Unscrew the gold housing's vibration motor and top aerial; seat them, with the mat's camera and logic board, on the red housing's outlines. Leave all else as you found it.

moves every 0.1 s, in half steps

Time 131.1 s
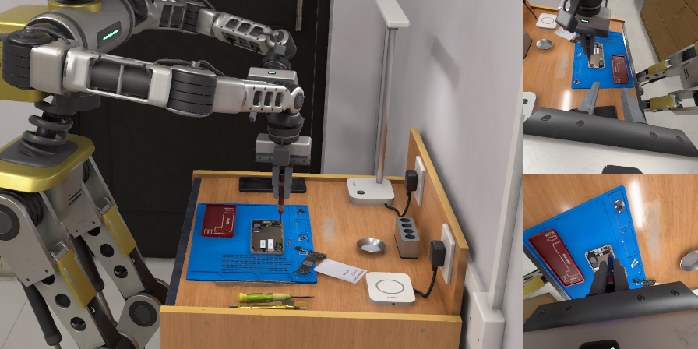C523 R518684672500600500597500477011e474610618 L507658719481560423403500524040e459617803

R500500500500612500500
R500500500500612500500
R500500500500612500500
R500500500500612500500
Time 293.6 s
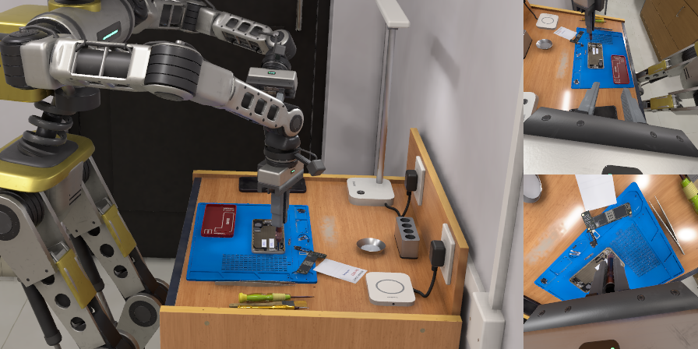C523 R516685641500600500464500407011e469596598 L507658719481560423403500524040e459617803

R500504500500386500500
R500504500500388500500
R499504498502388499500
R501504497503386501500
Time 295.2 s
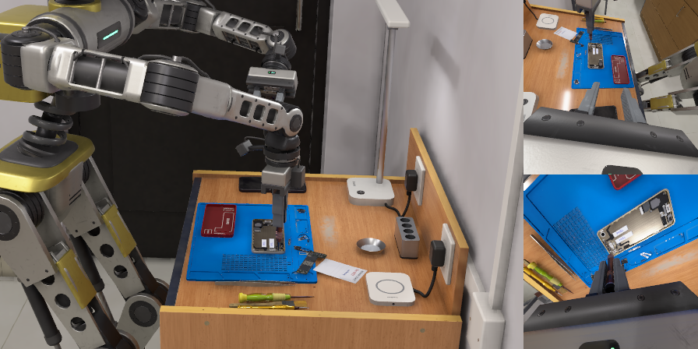C523 R516685641501600500520500598011e467602595 L507658719481560423403500524040e459617803

R500504500501432502500
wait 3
R500502500
R500498500
R500496500
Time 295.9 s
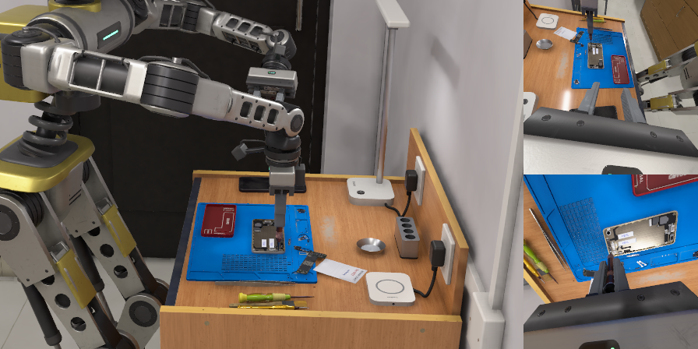C523 R516685641500600500501500600011e467602595 L507658719481560423403500524040e459617803

R500494500500506500500
R500496500500546500500
R500498500500588500500e500488500
R499500498500608500500
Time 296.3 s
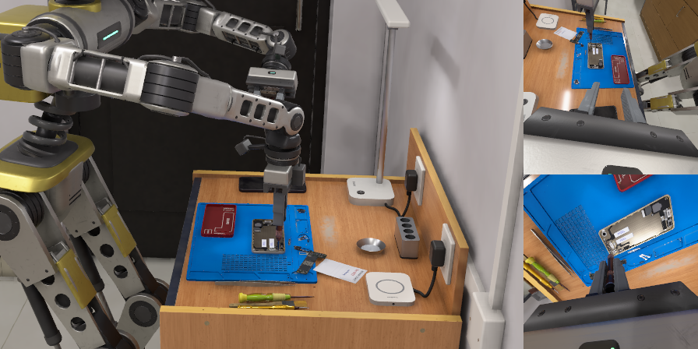C523 R516684641500600500533500594011e467601595 L507658719481560423403500524040e459617803

R500500500500610500500
R500500500500612500500
R500498500499612498500
R500500500500612500500
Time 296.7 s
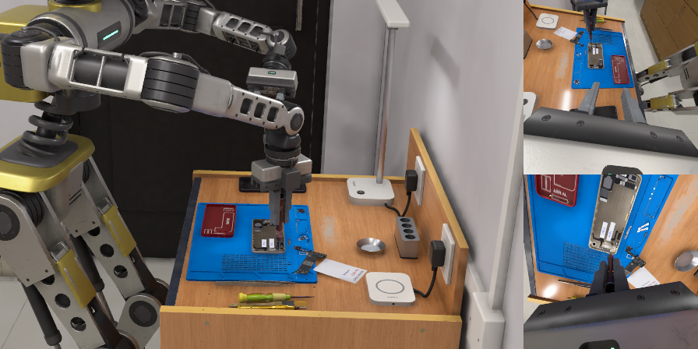C523 R516684641500600500592500540011e468600595 L507658719481560423403500524040e459617803

R500500500500612500500
R500500500500612500500e501490504
R500500500500612500500
R500500500500612500500
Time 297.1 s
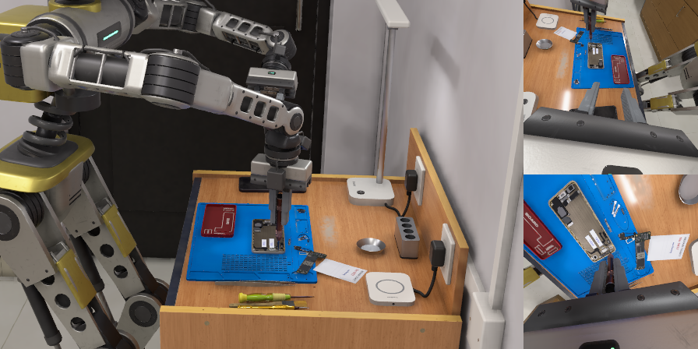C523 R516684640500600500595500469011e468599596 L507658719481560423403500524040e459617803

R500500500500612500500
R500500500500612500500e501490504
R500500500500612500500
R500500500500612500500
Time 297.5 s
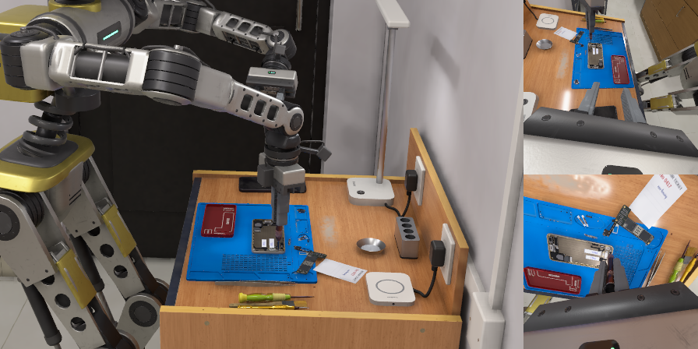C523 R516684640500600500542500409011e468597597 L507658719481560423403500524040e459617803

R500500500500612500500
R500498500500612500500e506486511
R500500500500612500500
R500500500500612500500
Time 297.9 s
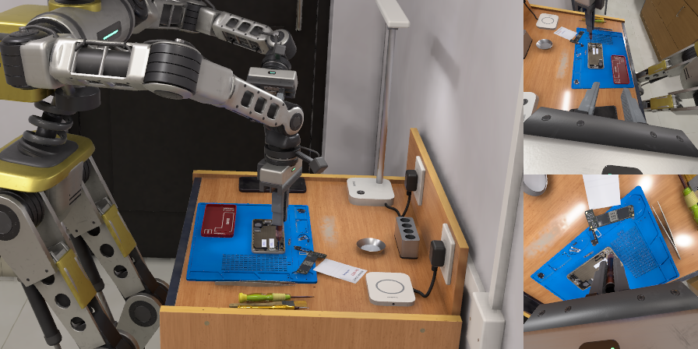C523 R516684640500600500452500412011e469595598 L507658719481560423403500524040e459616803

R498500501500612500500
R500498500500612500500
R500500500500612500500
R500500500500612500500
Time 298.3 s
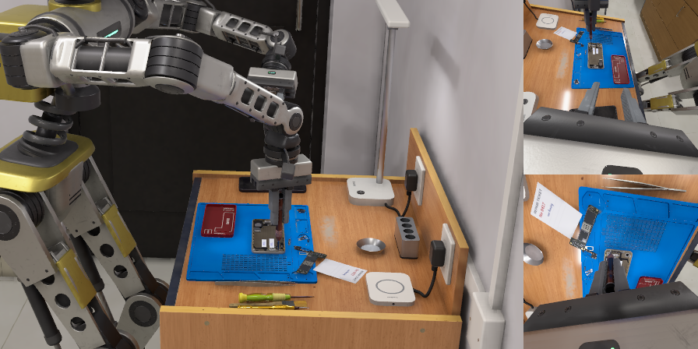C523 R516684640500600500403500476011e469593599 L507658719481560423403500524040e459617803

R500500500500604500500e505484515
R500500500501566502500
R500500500501526502500
hold
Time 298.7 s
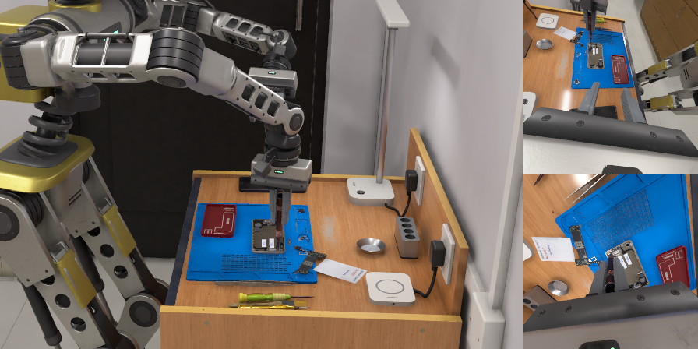C523 R516684640500600500403500526011e469591601 L507658719481560423403500524040e459617803

R500500500
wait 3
R500502500
R501504502
hold
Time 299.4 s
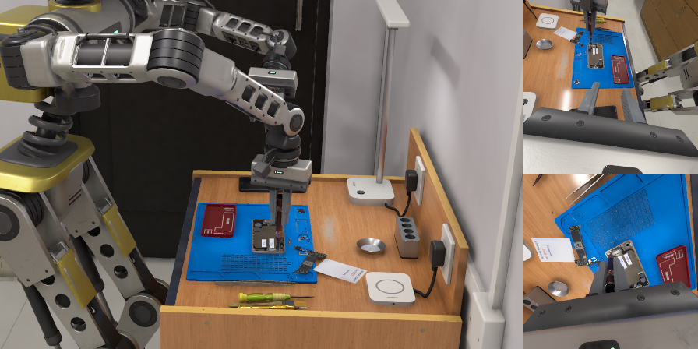C523 R516684641500600500403499526011e469591601 L507658719481560423403500524040e459617803

R502502499
R502504499
R500504500
R500504500
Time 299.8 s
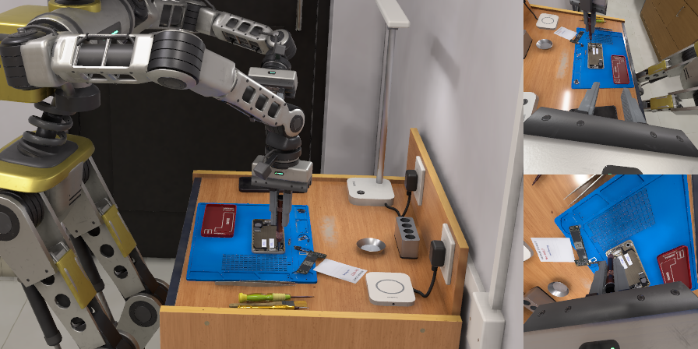C523 R516685641500600500403500526011e470591601 L507658719481560423403500524040e459617803

hold
hold
R498504501499454498500
R498504501499408498500
R498504501500390500500
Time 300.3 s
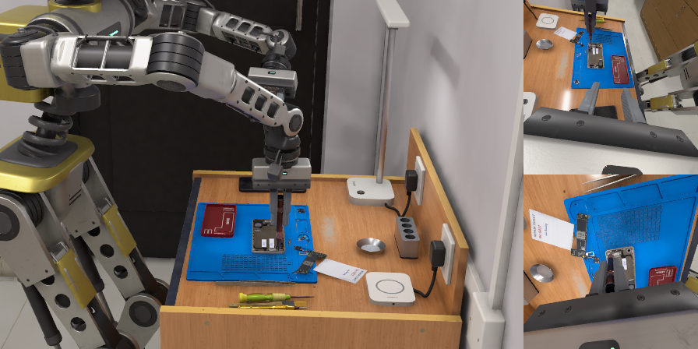C523 R516685641500600500401500484011e469592601 L507658719481560423403500524040e459617803

R500504500501388502500
R500504500501386502500
R498504501500386500500
R500504500500386500500
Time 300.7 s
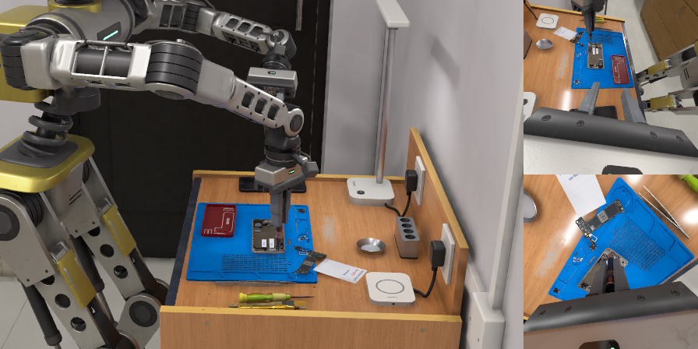C523 R516685641500600500445500417011e469595599 L507658719481560423403500524040e459617803

R500504500500386500500
R499504498502386499500
R499504498502386499500e498506494
R499504498500386500500
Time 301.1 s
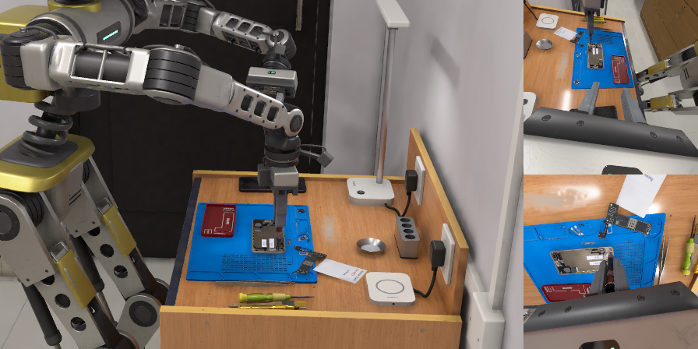C523 R516685641500600500514500401011e468597597 L507658719481560423403500524040e459617803

R500504500498388501500
R499504498500388500500
R499504498500386500500
R499504498500386500500
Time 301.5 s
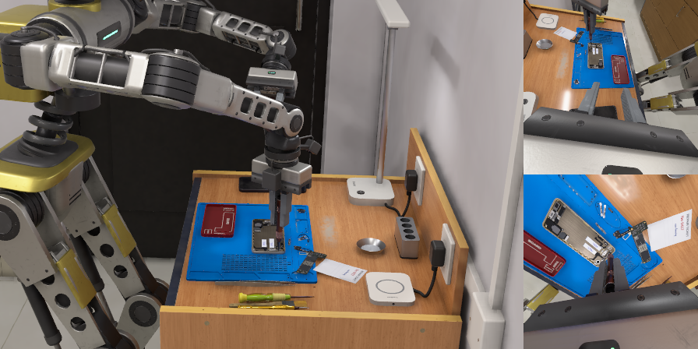C523 R516685641500600500588500452011e468599596 L507658719481560423403500524040e459617803

R499504498500386500500
R499504498500386500500
R499504498500386500500e503504501
R500504500498386501500
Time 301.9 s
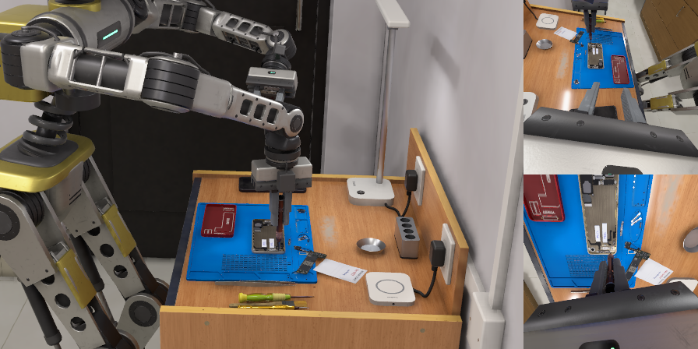C523 R516685641500600501594500533011e468601596 L507658719481560423403500524040e459616803

R500504500498386501500
R498504501500386500500
R498504501500388500500
R498504501500388500500
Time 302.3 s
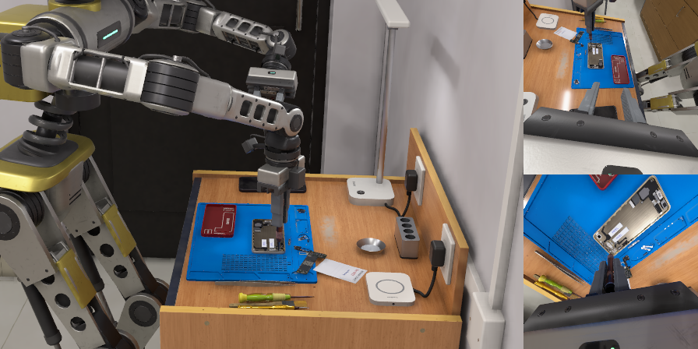C523 R516685641500600500540500592011e468602595 L507658719481560423403500524040e459616803

R497504499500394500500
R499504498501432502500
R499504498501474502500
hold
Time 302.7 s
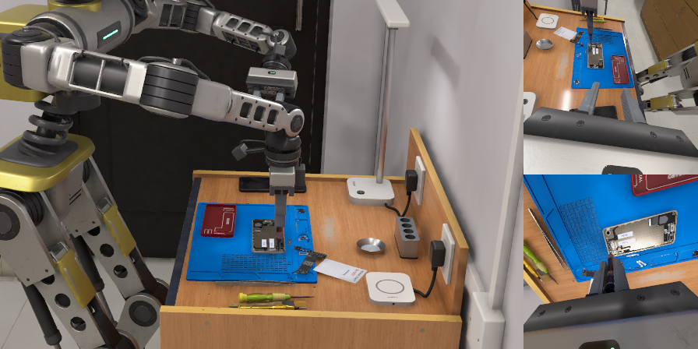C523 R516685641500600500501500600011e467603595 L507658719481560423403500524040e459616803

hold
R500502500
R500500500
R500496500
R499494498500506500500
R499494498500546500500e503488501
R498498501500588500500
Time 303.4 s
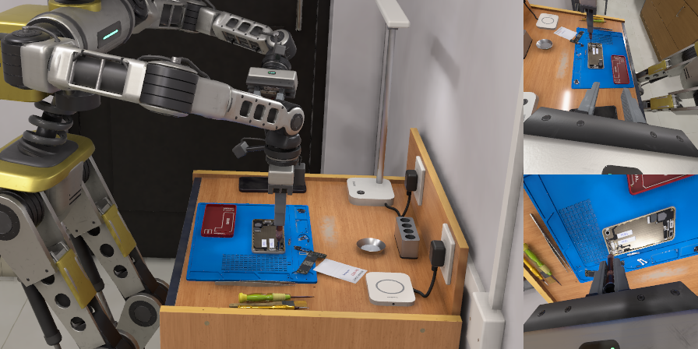C523 R516684640500600500506500600011e467602595 L507658719481560423403500524040e459617803

R499500503500606500500
R500500500500610500500
R500500500500612500500
R500500500500612500500
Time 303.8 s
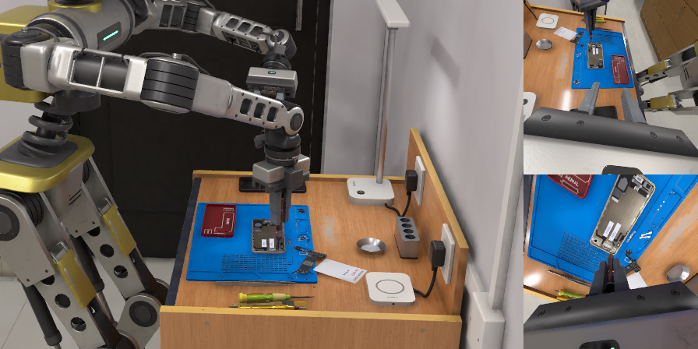C523 R516684641500600500581500558011e467601595 L507658719481560423403500524040e459617803

R500500500500612500500e501490504
R500500500500612500500
R500500500500612500500
R500500500500612500500
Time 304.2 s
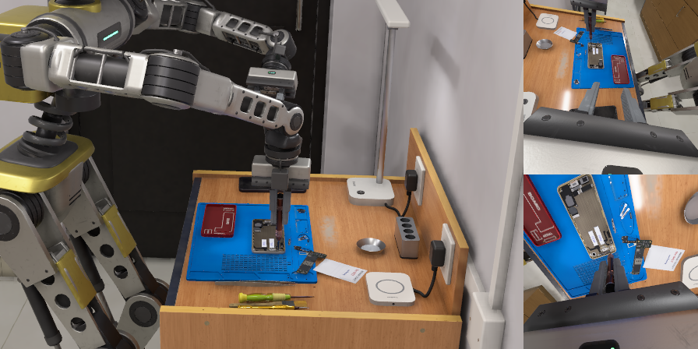C523 R516684641500600500598500480011e468599596 L507658719481560423403500524040e459617803

R500500500500612500500
R500500500500612500500
R500500500500612500500e502486506
R500500500500612500500
